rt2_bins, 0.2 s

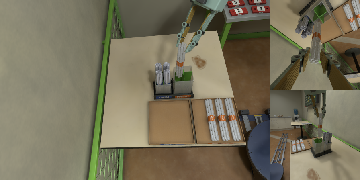R 741 -268 404, 43 44 -79, -71 70 0, 36. Camera 856 324 1070, 13 -49 -86, -99 -2 -13

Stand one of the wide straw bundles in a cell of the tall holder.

0 128 128 118 128 128 128 206
